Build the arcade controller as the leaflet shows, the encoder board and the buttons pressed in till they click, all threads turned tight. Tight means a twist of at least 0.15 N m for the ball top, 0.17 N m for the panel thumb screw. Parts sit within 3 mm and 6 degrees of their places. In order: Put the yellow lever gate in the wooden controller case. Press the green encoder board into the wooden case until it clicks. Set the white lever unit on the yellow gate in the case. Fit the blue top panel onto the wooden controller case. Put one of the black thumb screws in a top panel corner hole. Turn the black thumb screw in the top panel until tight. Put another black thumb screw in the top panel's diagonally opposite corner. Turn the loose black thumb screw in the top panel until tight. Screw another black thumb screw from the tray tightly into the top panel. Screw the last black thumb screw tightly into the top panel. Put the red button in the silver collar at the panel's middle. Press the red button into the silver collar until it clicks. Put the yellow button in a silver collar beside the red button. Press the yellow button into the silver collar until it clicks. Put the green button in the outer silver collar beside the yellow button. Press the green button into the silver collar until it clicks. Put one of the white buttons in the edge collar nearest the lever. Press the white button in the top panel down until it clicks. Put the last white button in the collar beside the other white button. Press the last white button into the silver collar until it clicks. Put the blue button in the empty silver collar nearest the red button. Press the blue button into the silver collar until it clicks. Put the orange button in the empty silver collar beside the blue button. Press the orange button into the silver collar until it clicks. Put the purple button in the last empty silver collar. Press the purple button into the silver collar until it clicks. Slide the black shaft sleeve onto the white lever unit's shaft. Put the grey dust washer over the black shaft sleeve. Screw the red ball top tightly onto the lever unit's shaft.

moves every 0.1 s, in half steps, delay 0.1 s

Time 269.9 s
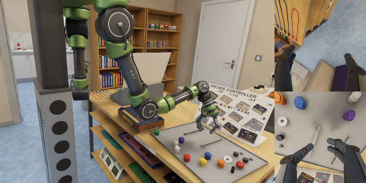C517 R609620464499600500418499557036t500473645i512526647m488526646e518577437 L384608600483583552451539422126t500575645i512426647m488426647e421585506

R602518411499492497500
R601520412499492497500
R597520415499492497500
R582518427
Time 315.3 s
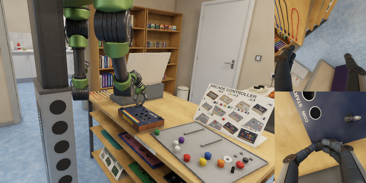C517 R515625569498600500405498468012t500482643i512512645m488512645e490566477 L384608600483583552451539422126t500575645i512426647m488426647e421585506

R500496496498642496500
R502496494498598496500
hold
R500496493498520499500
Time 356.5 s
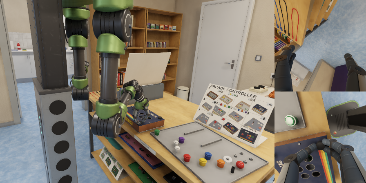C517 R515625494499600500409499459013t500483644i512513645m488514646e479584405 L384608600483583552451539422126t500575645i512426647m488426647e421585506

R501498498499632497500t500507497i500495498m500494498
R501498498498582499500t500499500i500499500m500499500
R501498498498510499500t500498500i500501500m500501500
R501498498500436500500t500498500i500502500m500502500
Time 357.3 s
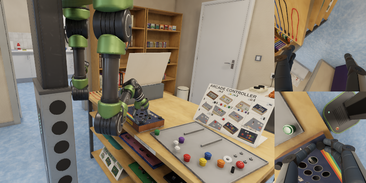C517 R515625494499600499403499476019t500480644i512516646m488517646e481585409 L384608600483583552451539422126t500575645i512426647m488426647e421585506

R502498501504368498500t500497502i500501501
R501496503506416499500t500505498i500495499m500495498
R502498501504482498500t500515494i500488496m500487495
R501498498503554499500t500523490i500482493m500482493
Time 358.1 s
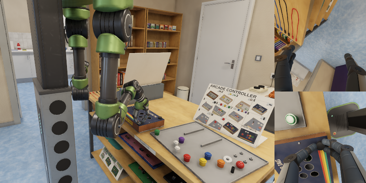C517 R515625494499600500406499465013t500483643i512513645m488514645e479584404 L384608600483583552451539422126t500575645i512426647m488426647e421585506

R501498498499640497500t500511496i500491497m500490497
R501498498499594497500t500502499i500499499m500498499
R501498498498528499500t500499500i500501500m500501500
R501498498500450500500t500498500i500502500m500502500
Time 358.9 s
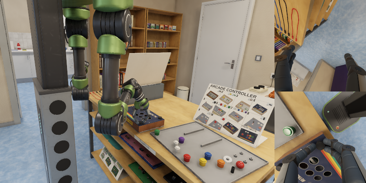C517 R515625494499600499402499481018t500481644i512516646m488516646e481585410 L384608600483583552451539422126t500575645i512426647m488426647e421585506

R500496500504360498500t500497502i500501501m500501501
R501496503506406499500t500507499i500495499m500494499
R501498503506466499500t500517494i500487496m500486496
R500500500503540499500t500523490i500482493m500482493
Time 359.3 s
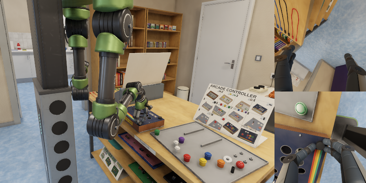C517 R515624494500600499437499422016t500482644i512514646m488515646e477583401 L384608600483583552451539422126t500575645i512426647m488426647e421585506

R499500497501598498500t500519491i500484493
R499498497500636500500t500518492i500485494
R501498498501652498500t500517493i500487495m500486494
R501498498501658498500t500516494m500486495
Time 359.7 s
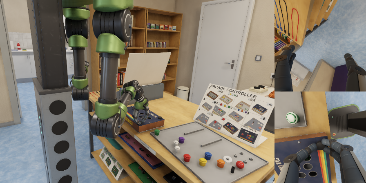C517 R515625494499600499408499461013t500483644i512512645m488513645e479584404 L384608600483583552451539422126t500575645i512426647m488426647e421585506

R501498498499650497500t500515494i500488496m500487495
R501498498499608497500
R501498498t500514494i500489495m500488495
Rt500513495i500489496
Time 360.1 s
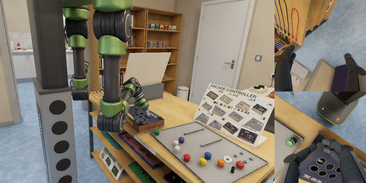C517 R515624494500600501406499534013t500483644i512513646m488514646e482585416 L384608600483583552451539422126t500575645i512426647m488426647e421585506

Rm500488496
Rt500512495m500489496
Rt500512496i500490496
Rt500506498i500495498m500495498
R501500498500496500500t500499500i500499500m500499500
R503500499500466500500t500498500i500501500m500501500
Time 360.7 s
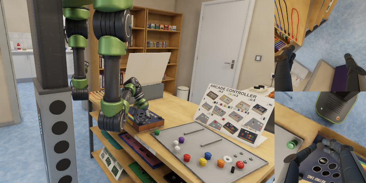C517 R515624494500600500408500539014t500482644i512514646m488514646e483585418 L384608600483583552451539422126t500575645i512426647m488426647e421585506

R503500499500418500500t500497500i500503500m500503500
R501500498500376500500
R499500497500352500500t500499500
R498500499501346498500t500502500
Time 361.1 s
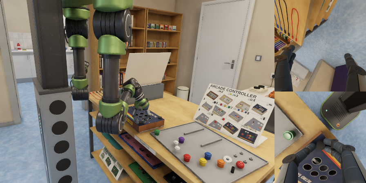C517 R516625494499600499400499496020t500479644i512517646m488517646e482585413 L384608600483583552451539422126t500575645i512426647m488426647e421585506

R500498500503348499500m500501500
R500498500506374499500t500502502i500499501m500498501
R502498501506420499500t500500501i500499500m500499500
R500498500504484498500t500509496i500492497m500492497
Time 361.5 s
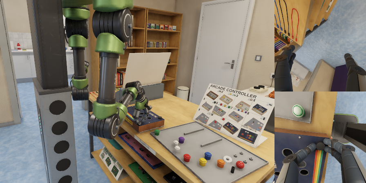C517 R516624494499600499433499426018t500481645i512517646m488517647e477583402 L384608600483583552451539422126t500575645i512426647m488426647e421585506

R498500499501552498500t500513493i500489495m500489495
R499500497500604500500t500507497i500494498m500493498
R501498498502636501500t500510497i500493498m500491497
R501498498501652498500t500515495i500489497m500487496
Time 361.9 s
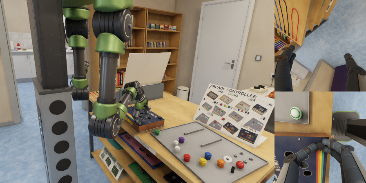C517 R516625494499600499416499445014t500483644i512514645m488515646e478583402 L384608600483583552451539422126t500575645i512426647m488426647e421585506

R501498498501658498500t500518492i500487495m500485494
R501498498499644497500t500512496i500491497m500490497
R501498498499600497500t500502499i500498499m500498499
R500498500498536499500t500498500i500501500m500501500
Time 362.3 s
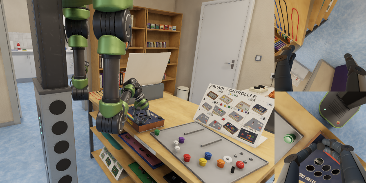C517 R516625494499600501403499524013t500484644i512513645m488515646e482585413 L384608600483583552451539422126t500575645i512426647m488426647e421585506

R500498500498458499500t500497500i500502500m500502500
R500498500500398500500
R500500500500360500500
R500498500500348500500
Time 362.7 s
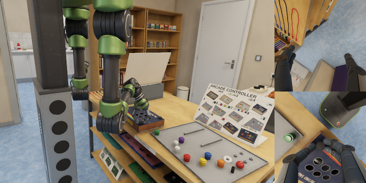C517 R516625494499600500400499504019t500481644i512516646m488517646e482585413 L384608600483583552451539422126t500575645i512426647m488426647e421585506

R500498500501346498500i500500499
R500498500504358498500t500501502i500499501m500499501
R500498500506400499500
R500498500506456499500t500499501
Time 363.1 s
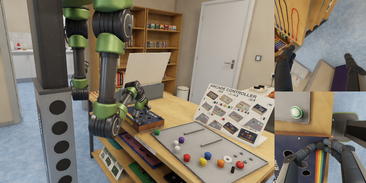C517 R515625494500600498430498429018t500481645i512516646m488517646e478583403 L384608600483583552451539422126t500575645i512426647m488426647e421585506

R500500500503526499500t500505498i500496498m500495498
R501500498500584500500t500511495i500491496m500490496
R501500498500626500500t500510496i500493497m500492497
R501498498500648500500m500492497
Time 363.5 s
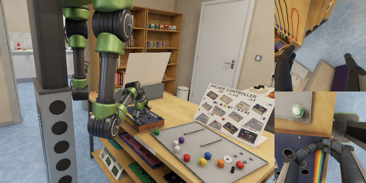C517 R515625494499600499421499439014t500483644i512514645m488514646e477583401 L384608600483583552451539422126t500575645i512426647m488426647e421585506

R501498498501656498500t500512495i500492497m500490496
R499498497499656497500t500511495m500491496
R499498497499618497500t500504499i500497499m500496499
R501496498499564497500t500499500i500501500m500501500
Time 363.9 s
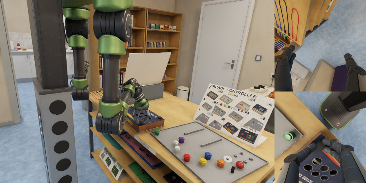C517 R516625494499600500402499519014t500483644i512514645m488514646e482585412 L384608600483583552451539422126t500575645i512426647m488426647e421585506

R501498498498486499500t500498500i500502500m500502500
R500498500500418500500t500497500i500503500m500502500
R500500500499372502500
R498500499500350500500t500499500m500501500
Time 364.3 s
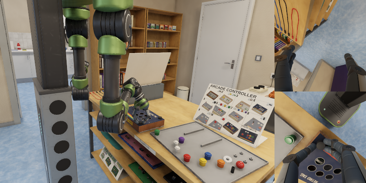C517 R516625494500600500401500512019t500480644i512517646m488517646e482585415 L384608600483583552451539422126t500575645i512426647m488426647e421585506

R498498499501346498500i500502500m500503500
R498498499503348499500t500498502i500501501m500501501
R500498500506382499500t500502502i500498501m500498501
R502498501506430499500
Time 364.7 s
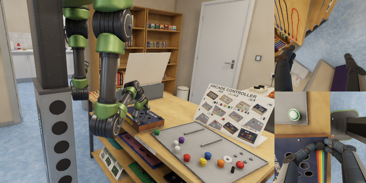C517 R515624494499600498425498434022t500479645i512519646m488518646e479584403 L384608600483583552451539422126t500575645i512426647m488426647e421585506

R500500500503498499500t500501500i500499500m500499500
R500500500502562501500t500509496i500493497m500493497
R499502497500612500500
R501500498500640500500t500510496i500493498m500492497
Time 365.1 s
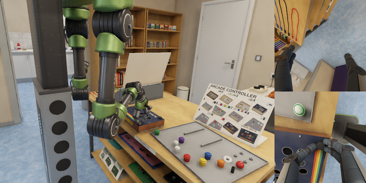C517 R515625494499600499425499434015t500482645i512515645m488515646e477583401 L384608600483583552451539422126t500575645i512426647m488426647e421585506

R499498497501654498500t500513495i500492498m500490497
R499498497499658497500t500515494i500490497m500489496
R499498497499636497500t500508497i500495498m500494498
R501498498499588497500t500501500i500500499m500500499
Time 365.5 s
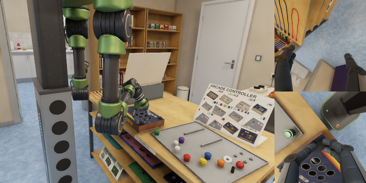C517 R516625494499600500400499500014t500483644i512514646m488514646e481585411 L384608600483583552451539422126t500575645i512426647m488426647e421585506

R501498498498518499500t500498500i500502500m500502500
R500498500500444500500t500497500i500503500m500503500
R500498500500388500500
R498500499500356500500
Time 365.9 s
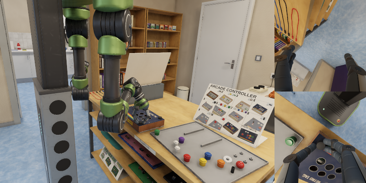C517 R516625494500600500402500519019t500481644i512517646m488517646e482585416 L384608600483583552451539422126t500575645i512426647m488426647e421585506

R498498499501346498500i500502500m500502500
R498498499503348499500
R500498500503366499500t500502501i500498501m500497501
R501498503506410499500t500502500i500498500m500498500
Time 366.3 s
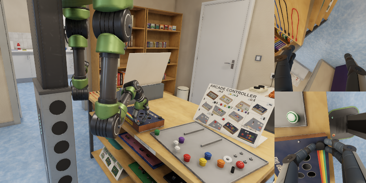C517 R515625494499600498420498440022t500480644i512518646m488519646e479584404 L384608600483583552451539422126t500575645i512426647m488426647e421585506

R501498503506468499500t500510497i500492498m500492498
R500500500503538499500t500518492i500487495m500486494
R499500497500594500500t500519491i500485494m500485494
R499498497500632500500t500520491i500485494m500484494
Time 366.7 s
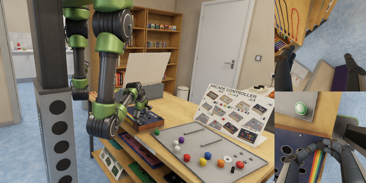C517 R516625494500600499430499429013t500484644i512514645m488515645e477583401 L384608600483583552451539422126t500575645i512426647m488426647e421585506

R499498497501650498500t500519492i500486495
R499498497501658498500i500487495m500486495
R499498497499652497500t500514494i500490496m500489496
R499496497499610497500t500505499i500497499m500496499
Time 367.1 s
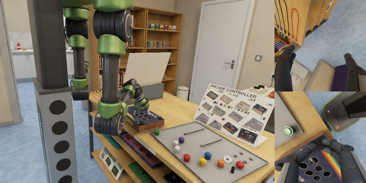C517 R516625494499600500400499501013t500484644i512513645m488514645e481585409 L384608600483583552451539422126t500575645i512426647m488426647e421585506

R499498497499554497500t500499500i500501500m500501500
R500498500498474499500t500498500i500502500m500502500
R500498500500410500500
R500498500500366500500
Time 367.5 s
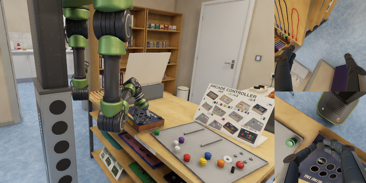C517 R516625494500600500403500525017t500481644i512516645m488516646e483585416 L384608600483583552451539422126t500575645i512426647m488426647e421585506

R498498499500348500500
R498498499501346498500
R500498500503354499500t500496501i500500501m500499501
R500498500506392499500t500504499i500497499m500497499
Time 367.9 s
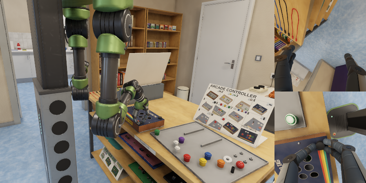C517 R515625494499600498416498446019t500480644i512516645m488516646e479584405 L384608600483583552451539422126t500575645i512426647m488426647e421585506

R502498501506442499500t500514495i500490497m500489496
R500498500503514499500t500523490i500483493m500483493
R501498498500574500500m500484493
R499498497500620500500t500520491i500484494m500483493
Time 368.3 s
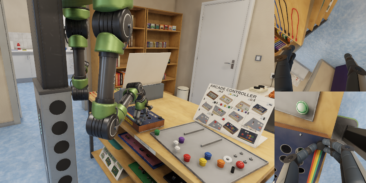C517 R515625494500600499433499425013t500483643i512513645m488514645e476583401 L384608600483583552451539422126t500575645i512426647m488426647e421585506

R499498497501644498500i500485494
R499498497501656498500t500519492m500485494
R499498497499660497500i500487494
R499498497499630497500t500518493i500487495
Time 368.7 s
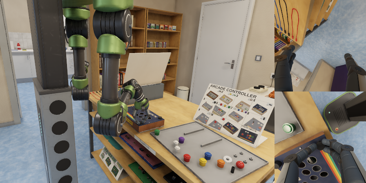C517 R515625494499600500400499493012t500483643i512513645m488513645e481584408 L384608600483583552451539422126t500575645i512426647m488426647e421585506

R499496497498582496500t500517493m500486495
Ri500488495
Rt500516493m500486495
R501498498500504500500m500487495
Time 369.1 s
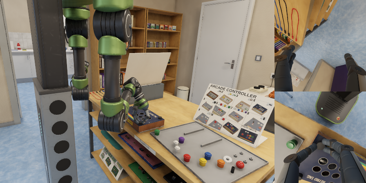C517 R515625494500600500408500538013t500483644i512513645m488514646e483585417 L384608600483583552451539422126t500575645i512426647m488426647e421585506

Rt500515494i500489496
hold
Rt500514495m500488495
hold
Rt500509497i500493497m500492497
R499498497500496500500t500502499i500498499m500498499
R499498497500480500500t500499500i500501500m500501500
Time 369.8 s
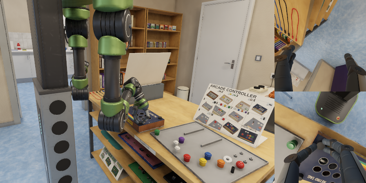C517 R516625494500600500408500539013t500483644i512514645m488514646e483585418 L384608600483583552451539422126t500575645i512426647m488426647e421585506

R500500500500438500500t500498500i500502500m500502500
R500500500500392500500t500498500i500502500m500502500
R498500499500360500500
R499500497502348501500
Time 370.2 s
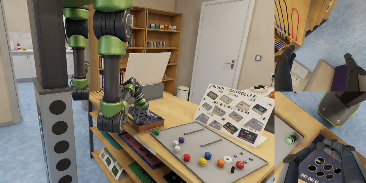C517 R516625494499600499401499514018t500481644i512517646m488516646e482585414 L384608600483583552451539422126t500575645i512426647m488426647e421585506

R498498499503348499500
R500498500504358498500t500501502i500499501m500499501
R499498502504400498500t500500501i500499500m500499500
R500500500504454498500t500508497i500493498m500493498
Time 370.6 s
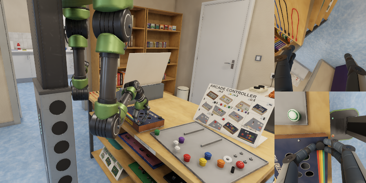C517 R515625494499600498423498436020t500480645i512517646m488517646e478583402 L384608600483583552451539422126t500575645i512426647m488426647e421585506

R500500500503526499500t500518492i500485494m500485494
R499500497502584501500t500518492m500485494
R499498497502626501500i500487495
R499498497501648498500i500488496
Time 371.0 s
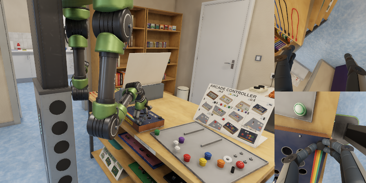C517 R515625494500600499427499432013t500483644i512513645m488514645e477583401 L384608600483583552451539422126t500575645i512426647m488426647e421585506

R499498497501658498500i500489496m500487495
R499498497499658497500t500514495i500491497m500489496
R499498497499620497500t500506498i500496498m500495498
R501498498498566499500t500499500i500501500m500500499
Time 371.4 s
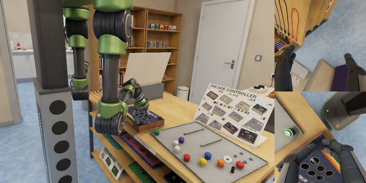C517 R515625494499600501400499508013t500483644i512512645m488514646e482585412 L384608600483583552451539422126t500575645i512426647m488426647e421585506

R500498500498486499500t500498500i500503500m500501500
R502498501500418500500t500497500i500504500m500501500
R501498503500370500500
R500500500500350500500t500499500
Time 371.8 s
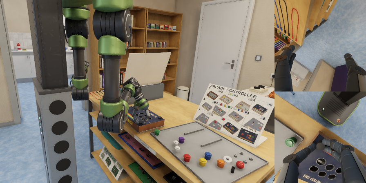C517 R515625494500600500404500528017t500481644i512514645m488517646e482585415 L384608600483583552451539422126t500575645i512426647m488426647e421585506

R498498499500346500500t500501500
R498498499503350499500t500498502i500503502m500501501
R500498500504382498500t500499502i500499502m500497501
Rt500497501i500498501
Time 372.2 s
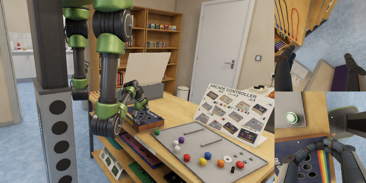C517 R515625494499600498419498442020t500479644i512516645m488517646e479584403 L384608600483583552451539422126t500575645i512426647m488426647e421585506

R502500501503498499500t500505499i500496499m500496499
R500500500502562501500t500516495i500489496m500489496
R501500498502612501500t500524489i500483492m500483492
R501500498501640498500t500523489i500483493m500482492
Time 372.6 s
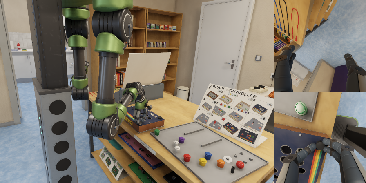C517 R515625494500600499430499428015t500482645i512514646m488514646e477583401 L384608600483583552451539422126t500575645i512426647m488426647e421585506

R499498497501654498500t500521491i500485494
R499498497499660497500t500522490i500485494m500481492
R500498500499640497500i500488494m500479491
R500498504499594497500t500520491i500492496
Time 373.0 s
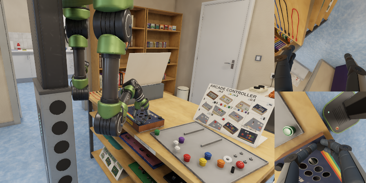C517 R516625493499600500400499499011t500484644i512508644m488516646e481585410 L384608600483583553451539422126t500575645i512426647m488426647e421585506

Rt500518492i500497498m500480493
Rt500517493i500500499m500480493
Rt500516493i500501500m500481493
Rt500515493i500502500
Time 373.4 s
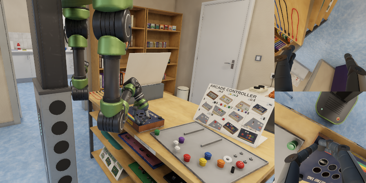C517 R515625493500600500407500538008t500485644i512504643m488517647e483585417 L384608600483583553451539422126t500575645i512426647m488426647e421585506

Rt500512495m500485495
Rt500505498i500501500m500494498
Rt500499500m500501500
R500500507500500500500t500498500i500502500m500502500
R500500507500494500500t500497500i500503500m500503500
R502498508500464500500t500497500i500505500m500504500
